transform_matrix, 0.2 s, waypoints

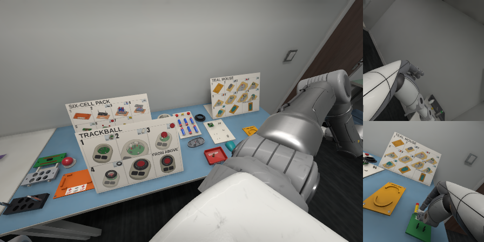R -39 -852 81, 31 3 -95, 74 -64 22, 0, tips 17 38 134, 17 60 135, 7 49 68, -12 47 60. L 457 413 513, 90 42 -9, 42 -91 0, 104, tips 9 10 133, 25 -112 135, 6 -113 135, -11 -113 131. Base. Head -46 43. Camera 109 -63 639, 51 -52 -69, -72 -70 0
right matrix: 0.599 0.738 0.312 -0.039 0.769 -0.638 0.034 -0.852 0.225 0.220 -0.949 0.081; gripper: 0.000; thumb: 0.017 0.038 0.134; index: 0.017 0.060 0.135; middle: 0.007 0.049 0.068; ring: -0.012 0.047 0.060
left matrix: 0.082 0.418 0.905 0.457 0.035 -0.909 0.416 0.413 0.996 -0.003 -0.089 0.513; gripper: 0.104; thumb: 0.009 0.010 0.133; index: 0.025 -0.112 0.135; middle: 0.006 -0.113 0.135; ring: -0.011 -0.113 0.131
base: 0.000 0.000 0.000
head: -0.799 0.758

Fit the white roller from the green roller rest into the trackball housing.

right matrix: 0.554 0.785 0.276 0.000 0.799 -0.595 0.087 -0.820 0.232 0.172 -0.957 0.098; thumb: 0.019 0.054 0.128; index: 0.020 0.044 0.129; middle: 0.007 0.048 0.069; ring: -0.011 0.046 0.060
left matrix: 0.082 0.417 0.905 0.458 0.036 -0.909 0.416 0.414 0.996 -0.001 -0.090 0.513
head: -0.796 0.758
